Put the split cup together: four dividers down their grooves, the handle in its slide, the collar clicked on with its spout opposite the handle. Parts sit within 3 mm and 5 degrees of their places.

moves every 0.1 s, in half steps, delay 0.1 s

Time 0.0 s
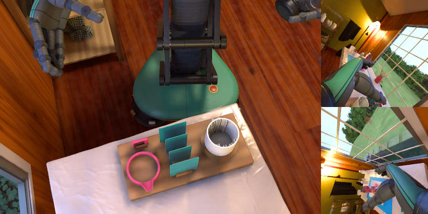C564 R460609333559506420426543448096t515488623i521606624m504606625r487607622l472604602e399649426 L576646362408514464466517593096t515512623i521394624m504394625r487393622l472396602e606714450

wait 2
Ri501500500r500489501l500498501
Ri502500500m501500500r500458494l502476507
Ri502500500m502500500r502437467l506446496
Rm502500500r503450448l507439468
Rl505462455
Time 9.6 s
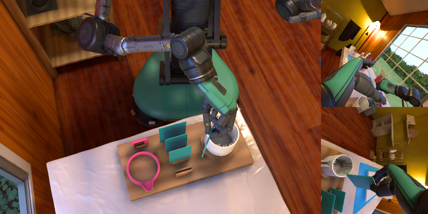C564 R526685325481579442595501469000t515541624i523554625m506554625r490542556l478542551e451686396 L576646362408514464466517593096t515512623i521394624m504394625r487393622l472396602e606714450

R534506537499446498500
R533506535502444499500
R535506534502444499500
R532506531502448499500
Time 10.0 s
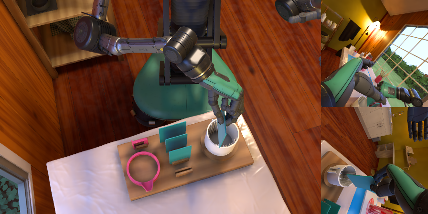C564 R534686332505579439600501509000t515541624i523554625m506554625r490542556l478542551e448687398 L576646362408514464466517593096t515512623i521394624m504394625r487393622l472396602e606714450

R520504521501468497500
R506500506501488497500
hold
hold
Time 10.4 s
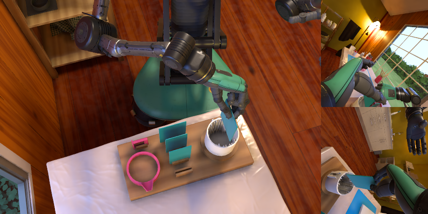C564 R538687336517579442596500528000t515541624i523554625m506554625r490542556l478542551e448687398 L576646362408514464466517593096t515512623i521394624m504394625r487393622l472396602e606714450

R501504497500498500500
R502508495500494500500
R502512495500492500500
R502510495502494499500
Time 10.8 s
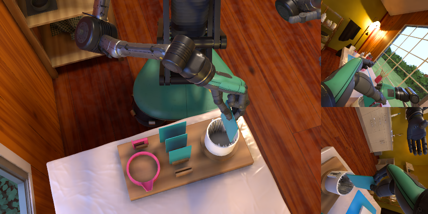C564 R538688335519579442595500531000t515541624i523554625m506554625r490542556l478542551e449687397 L576646362408514464466517593096t515512623i521394624m504394625r487393622l472396602e606714450

R501512497
R500516500500498500500
R498518501
R498516501
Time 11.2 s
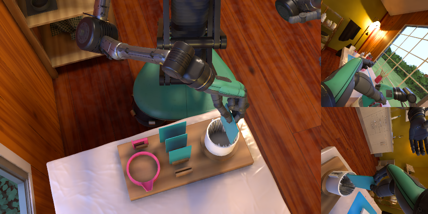C564 R539691335521580443594499533000t515541624i523554625m506554625r490542556l478542551e449687398 L576646362408514464466517593096t515512623i521394624m504394625r487393622l472396602e606714450

R500508500
hold
hold
hold
hold
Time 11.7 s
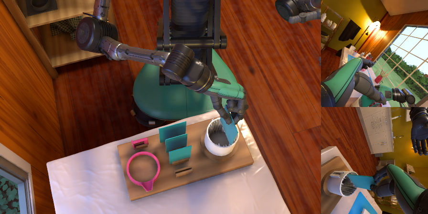C564 R539693335521580443594499533000t515541624i523554625m506554625r490542556l478542551e449688399 L576646362408514464466517593096t515512623i521394624m504394625r487393622l472396602e606714450

R500522500
R500544500
R499556503
R501552502
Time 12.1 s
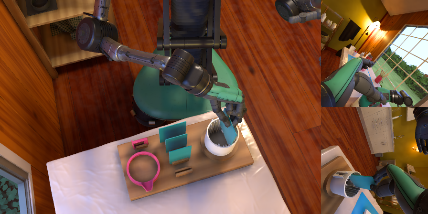C564 R539699334521580443594499533000t515541624i523554625m506554625r490542556l478542551e448690400 L576646362408514464466517593096t515512623i521394624m504394625r487393622l472396602e606714450

R501552502
R500550500
R498540501
R498526501
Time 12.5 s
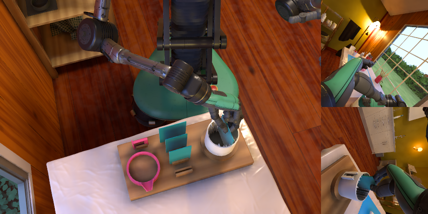C564 R539710335521580443594499533000t515541624i523554625m506554625r490542556l478542551e448694403 L576646362408514464466517593096t515512623i521394624m504394625r487393622l472396602e606714450

R500512500
hold
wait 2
Rt501507498i500496499m500496498
Rt501500500i500499500m500499500
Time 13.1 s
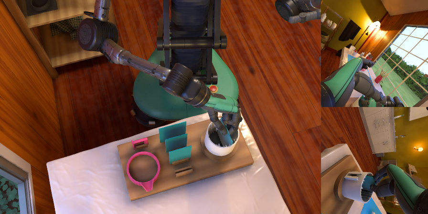C564 R538712335521580443594499533000t515541624i523554625m506554625r490542556l478542551e447695405 L576646362408514464466517593096t515512623i521394624m504394625r487393622l472396602e606714450

Rt500499500i500501500m500501500
Rt500499500i499502500m500502500
Rt499499500i499503500m500503500
Rt500498500i500503500m500503500
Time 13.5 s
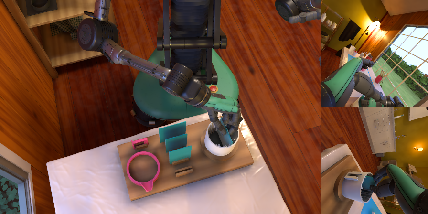C564 R539712335521580443594499533002t516539625i523556626m507555625r490542556l478542551e447695405 L576646362408514464466517593096t515512623i521394624m504394625r487393622l472396602e606714450

Rt500492500i500507500m500507500r500500503l500499503
Rt500492500i501506500r500499504
Rm500505500r500497504l501498506
Rr500499505l500499503
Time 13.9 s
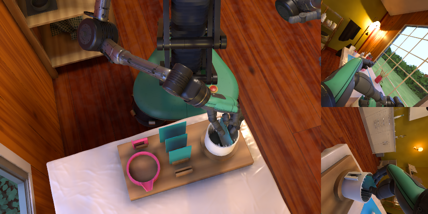C564 R539712335521580443594499533014t515533625i523562626m507562625r490542559l478541553e447695405 L576646362408514464466517593096t515512623i521394624m504394625r487393622l472396602e606714450

Rr500500504l500500503
Rr500501503l500500502
R500492500r500500502
R500476500r500500502
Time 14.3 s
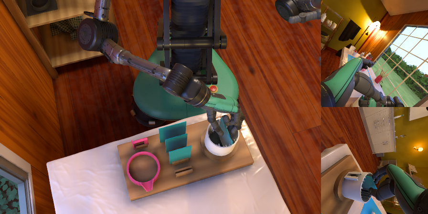C564 R539712335521580443594499533018t515530624i524564626m507564625r490541564l478540557e447695405 L576646362408514464466517593096t515512623i521394624m504394625r487393622l472396602e606714450

R498460501499504498500l501500501
R496448499500508500500
R488454496500520500500
R478472491500536500500l500499501
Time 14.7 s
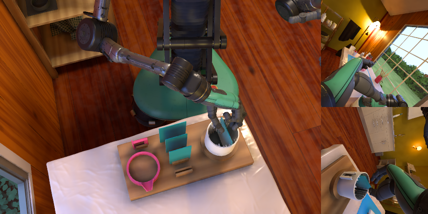C564 R538705335519580443595499530018t515530625i524564626m507564625r490541565l479540558e447693403 L576646362408514464466517593096t515512623i521394624m504394625r487393622l472396602e606714450

R470492487502550499500
R468500486502554499500
R468502486501554502500
R469502485501554502500
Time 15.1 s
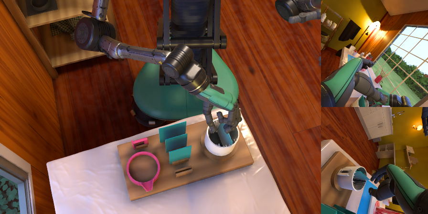C564 R532702332501580440600498499019t515530625i524564626m507564625r490541566l478539559e446694404 L576646362408514464466517593096t515512623i521394624m504394625r487393622l472396602e606714450

R469502485500554500500
R469504485500554500500
R469504483501554502500
R469504483503554501500
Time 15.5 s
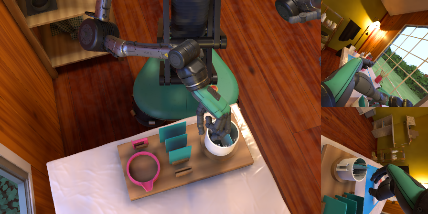C564 R524702329478580445592499461019t515530625i524564626m507564625r490541566l478539559e449697405 L576646362408514464466517593096t515512623i521394624m504394625r487393622l472396602e606714450

R469504483503554501500
R469504483501554502500
R469502483501552502500e521482480
R466504482501552502500e519476474
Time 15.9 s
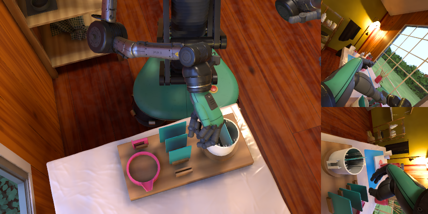C564 R516703326458581459570500428019t515530625i524564626m507564625r490541566l478539559e455697404 L576646362408514464466517593096t515512623i521394624m504394625r487393622l472396602e606714450

R464504481501554502500
R466504482503554501500
R474502486503542501500
R489500493501520502500
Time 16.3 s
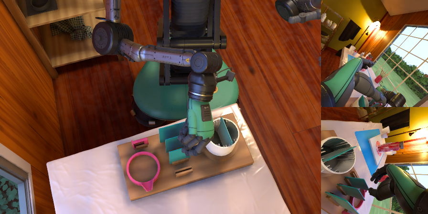C564 R509704322446581479537501407019t515530625i524564626m507564625r490541566l478539559e460693400 L576646362408514464466517593096t515512623i521394624m504394625r487393622l472396602e606714450

hold
hold
R500512500500502500500
R499526498501506502500
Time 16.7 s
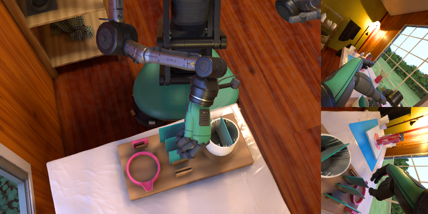C564 R507704322443581484528501404019t515530625i524564626m507564625r490541566l478539559e463692399 L576646362408514464466517593096t515512623i521394624m504394625r487393622l472396602e606714450

R499536498
R500536500
R500530500
R500522500
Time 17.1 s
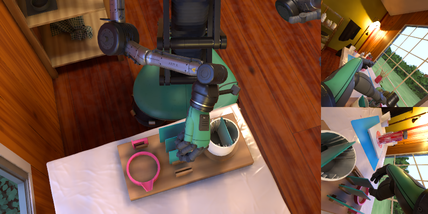C564 R507711322442580486526502403019t515530625i524564626m507564625r490541566l478539559e463694400 L576646362408514464466517593096t515512623i521394624m504394625r487393622l472396602e606714450

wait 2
R500500500
hold
Rt500503500i500496500m500497500
Rt500505500i500494500m500495500
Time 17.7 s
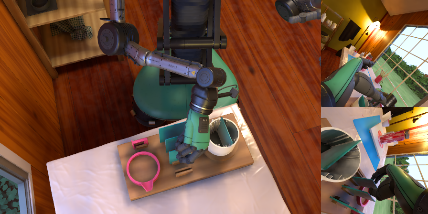C564 R507714321442580486526502403019t515530625i524564626m507564625r490541566l478539559e463695401 L576646362408514464466517593096t515512623i521394624m504394625r487393622l472396602e606714450

Rt500505500i500494500m500495500
Rt500505500i500494500m500495500
Rt500505500i500494500m500495500
Rt500505500i500493500m500495500
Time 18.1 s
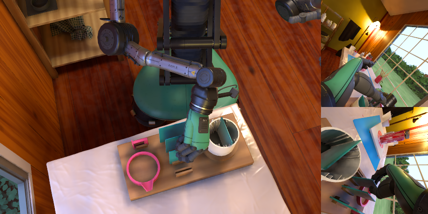C564 R507714321442580486526502403007t515536625i524557626m507558625r490541566l478539559e463695401 L576646362408514464466517593096t515512623i521394624m504394625r487393622l472396602e606714450

Rt500505500m500494500
Rt500503498i499497498m500499499
Rt501509496i498495497m499497498r500500499l501500499
Rt501516494i498493497m499496497r500500497l501500497
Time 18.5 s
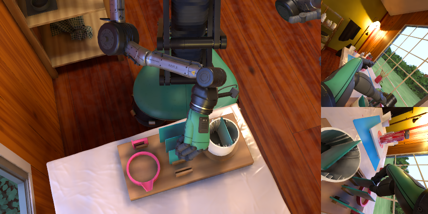C564 R507714321442580486526501403000t515538625i524553626m507553626r490541566l478539559e463695401 L576646362408514464466517593096t515512623i521394624m504394625r487393622l472396602e606714450

Rt502518493i498494497m499495497
R499498503i499494497r500500497l501500497
R499496503i498494497r500500497l501501498
R500492500t502516494i499494497l501501498
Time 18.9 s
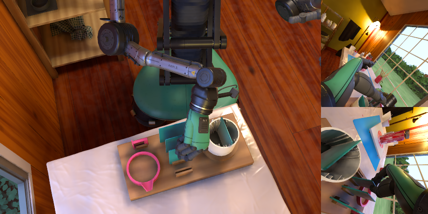C564 R507714322442580486526501403000t515538624i523551626m506552624r490540563l479539556e463695401 L576646362408514464466517593096t515512623i521394624m504394625r487393622l472396602e606714450

R500486500i498494497r500500497l500500498
R501472502
R501456502502496499500i498494497r500501497l500500498
R510436503502480499500
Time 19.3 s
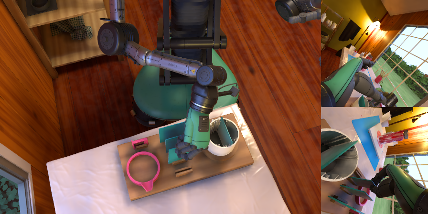C564 R507711322442580486526501403000t515538624i523551626m506552624r490540559l479539554e463694401 L576646362408514464466517593096t515512623i521394624m504394625r487393622l472396602e606714450

R517420507500464500500
R520416510500454500500i499496497r499501498l500501499e467472484
R523424511500448500500e461470484
R524442513499446498500e463480492
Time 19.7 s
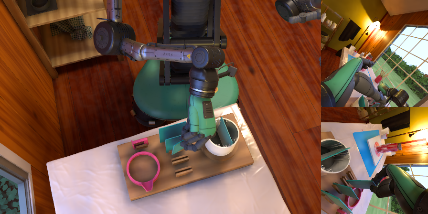C564 R510696322447581474547502412000t514539624i523551626m506553624r490541557l479540552e460690398 L576646362408514464466517593096t515512623i521394624m504394625r487393622l472396602e606714450

R524462515501444497500i498492497r500501499l500501499
R524476515502444499500
R525486517502446499500
R525494517499446498500
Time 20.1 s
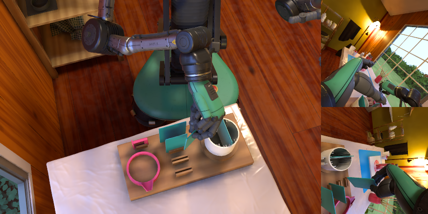C564 R516686324462581455578502437000t515540624i523553626m506553624r490542556l478541551e453687397 L576646362408514464466517593096t515512623i521394624m504394625r487393622l472396602e606714450

R523500517499444498500
R523504517502444499500
R523506517502446499500
R525506517501446497500
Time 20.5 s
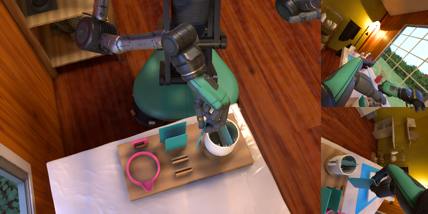C564 R522686328483581444596502473000t515540624i523553626m506553624r490543556l478542551e448688398 L576646362408514464466517593096t515512623i521394624m504394625r487393622l472396602e606714450

R524506515501444497500
R524506515502444499500
R522504514500448500500
R516502509499468498500
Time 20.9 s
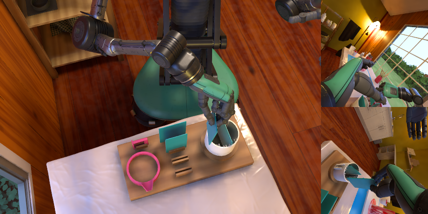C564 R528687331506581442599501513000t515540624i523553626m506553624r490543556l478542551e446687399 L576646362408514464466517593096t515512623i521394624m504394625r487393622l472396602e606714450

R506502504501488497500
R500502500502498499500t501513495m500494497
hold
R500500500
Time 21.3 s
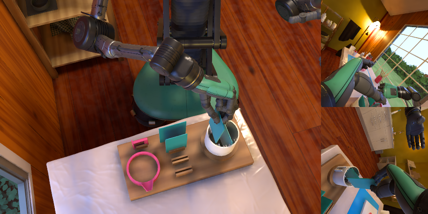C564 R530687332515581444596501527000t515540624i523553626m506553624r490543556l478542551e447687398 L576646362408514464466517593096t515512623i521394624m504394625r487393622l472396602e606714450

R498504501501498496500
R498510501499494492500
R498512501499492490500
R498512501501492489500
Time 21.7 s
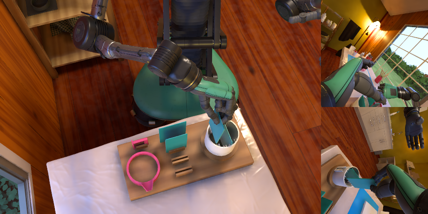C564 R530688332519581444596498529000t515540624i523553626m506553624r490543556l478542551e446688399 L576646362408514464466517593096t515512623i521394624m504394625r487393622l472396602e606714450

R498514501
R500516500
R500518500
R500516500
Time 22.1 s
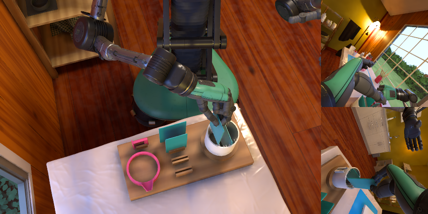C564 R530691333525580445594493532000t515540624i523553626m506553624r490543556l478542551e445690401 L576646362408514464466517593096t515512623i521394624m504394625r487393622l472396602e606714450

hold
hold
R500500500
hold
R501504502
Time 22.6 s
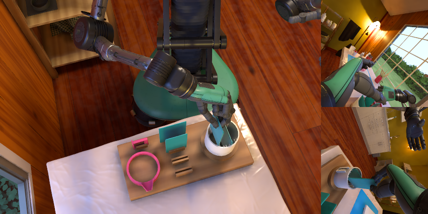C564 R530693332524580445594493532000t515540624i523553626m506553624r490543556l478542551e445691402 L576646362408514464466517593096t515512623i521394624m504394625r487393622l472396602e606714450

R501520502
R498540501
R500550500
R500550500
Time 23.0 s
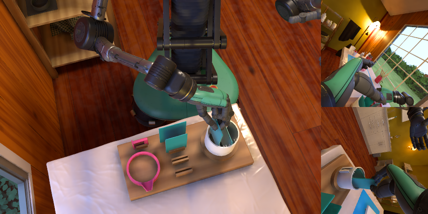C564 R530699332524580445594493532000t515540624i523553626m506553624r490543556l478542551e445693403 L576646362408514464466517593096t515512623i521394624m504394625r487393622l472396602e606714450

R500548500
R500548500
R500538500
R500526500
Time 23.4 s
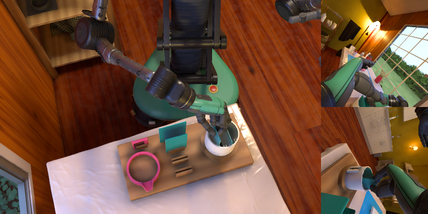C564 R531710332524580445594493532000t515540624i523553626m506553624r490543556l478542551e445697407 L576646362408514464466517593096t515512623i521394624m504394625r487393622l472396602e606714450

R500512500
hold
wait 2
Rt501507498i499496498m500496498
Rt501500500i500499500m500499500
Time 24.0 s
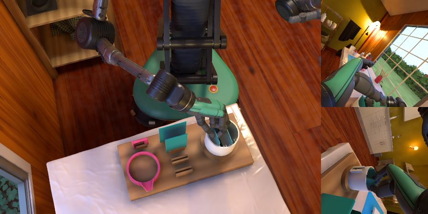C564 R531712332524580445594493532000t515540624i523553626m506553624r490543556l478542551e445698408 L576646362408514464466517593096t515512623i521394624m504394625r487393622l472396602e606714450

Rt500499500i500501500m500501500
Rt500499500i500502500m500502500
Rt500499500i500502500m500503500
Rt500498500i500503500m500503500
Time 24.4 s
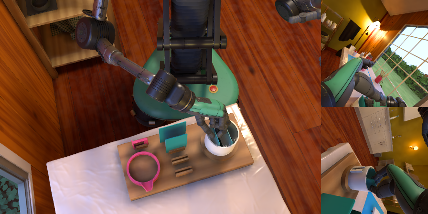C564 R531712332524580445594493532002t515538624i523554626m506555624r490543556l478542551e445698408 L576646362408514464466517593096t515512623i521394624m504394625r487393622l472396602e606714450

Rt500497500i500503500m500503500
Rt500498500i500505500r500500503l500499504
Rt500498500m500502501r500499503l500499503
Ri500502499r500498507l501498506
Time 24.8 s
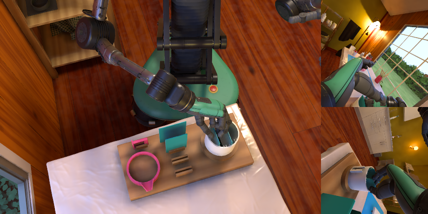C564 R531712332524580445594493532008t515535624i523558626m506558624r490543556l478541552e445698408 L576646362408514464466517593096t515512623i521394624m504394625r487393622l472396602e606714450

R498490501r500499503l500499503
R498476501r500500502l500500503
R498460501500502500500r500500502l500500502
R496448499502508499500
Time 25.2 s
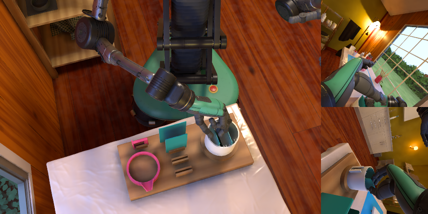C564 R530710333524580445594493532010t515534624i523560625m506559625r490541562l478540557e444697407 L576646362408514464466517593096t515512623i521394624m504394625r487393622l472396602e606714450

R489454499506522498500r500500502
R480474498509540497500r500500502l501500501
R476492498513550495500
R473498497513552495500l501500501
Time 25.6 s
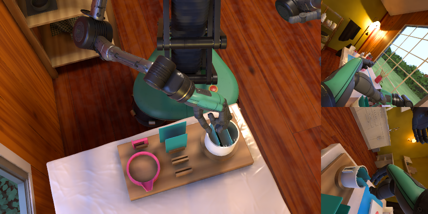C564 R528702332516582445598491516010t515534624i523560625m506559625r490541564l478539558e443696406 L576646362408514464466517593096t515512623i521394624m504394625r487393622l472396602e606714450

R472500497514552497500r500499501
R472500497514554497500
R473502497513554495500
R473500497513554495500
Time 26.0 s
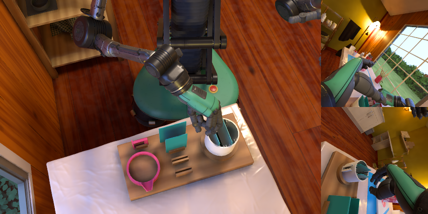C564 R521702332498587451597489477010t515534624i523560625m506559625r490540566l479539559e443698409 L576646362408514464466517593096t515512623i521394624m504394625r487393622l472396602e606714450

R473500497514552497500e524512502
R473502497514552497500
R473502495514554497500
R473500495514554497500
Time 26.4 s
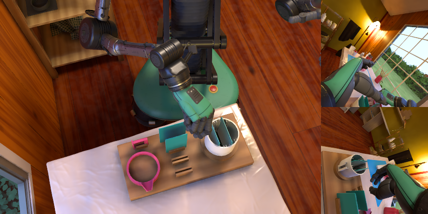C564 R515702331484592463580490441010t515534624i523560625m506559625r490540566l479539559e447700410 L576646362408514464466517593096t515512623i521394624m504394625r487393622l472396602e606714450

R473500495514552497500
R470502493514552497500
R470502493514554497500
R471502495514554497500e516484478
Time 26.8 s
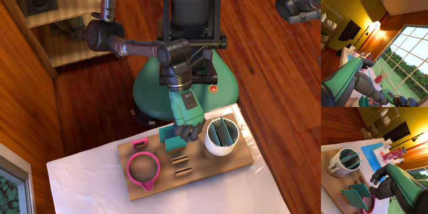C564 R508703331476595481552496414010t515534624i523560625m506559625r490540566l479539559e452700408 L576646362408514464466517593096t515512623i521394624m504394625r487393622l472396602e606714450

R478500497510540499500e501478478
R489500498506520500500e495486487
hold
R500500500500500500500
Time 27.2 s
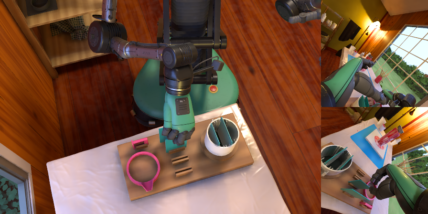C564 R504703330474596495525502403010t515534624i523560625m506559625r490540566l479539559e454697404 L576646362408514464466517593096t515512623i521394624m504394625r487393622l472396602e606714450

hold
R500506500500498500500t500496500i500504500m500505500
R503520501500496500500
R504532501500494500500
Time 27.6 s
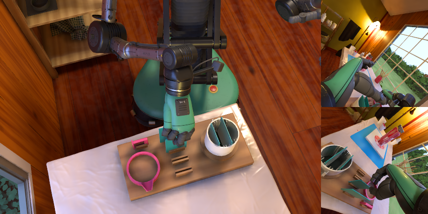C564 R504704330474596495526502403014t515532624i523562625m506562625r490540566l479539559e454697404 L576646362408514464466517593096t515512623i521394624m504394625r487393622l472396602e606714450

R502536499m500501500
R500534500
R500526500
R500516500
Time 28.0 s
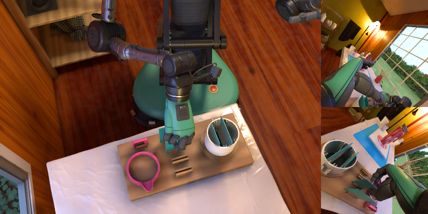C564 R504712330474596494528502404018t515530624i523564625m506564625r490540566l479539559e453700407 L576646362408514464466517593096t515512623i521394624m504394625r487393622l472396602e606714450

R500506500
hold
hold
Rt500502500i500499500m500497500
Rt500504500i500496500m500495500
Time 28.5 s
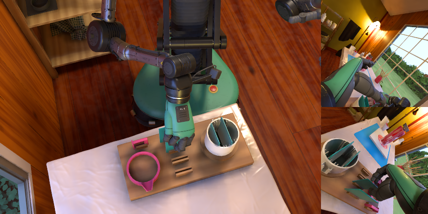C564 R504713330474596494528502404018t515530624i523564625m506564625r490540566l479539559e453701408 L576646362408514464466517593096t515512623i521394624m504394625r487393622l472396602e606714450

Rm500495500
Rt500504500i500496500m500495500
Rt500503500i500496500m500495500
Rt500503500i500496500m500495500
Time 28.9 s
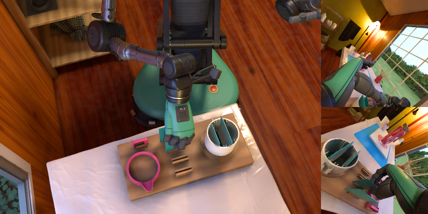C564 R504713330474596494528502404008t515535624i523559625m506558626r490540566l479539559e453701408 L576646362408514464466517593096t515512623i521394624m504394625r487393622l472396602e606714450

Rt500504500i500496500m500494500
Ri500496500
Ri500496500m500499499
Rt500499500i500496500m500500499
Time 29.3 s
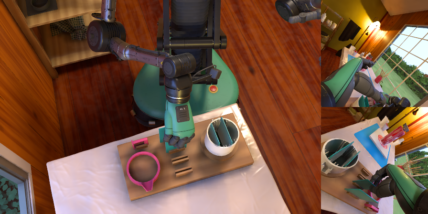C564 R504713330474596494528502404001t515537625i524554625m507553626r490540566l479539559e453701408 L576646362408514464466517593096t515512623i521394624m504394625r487393622l472396602e606714450

Rt500504499i500499500m500496499
Rt501510497i499498499m499493498r500501498l500500498
Rt502517494i499495497m499491496r500500497
Rt502517494r500500497l501500497
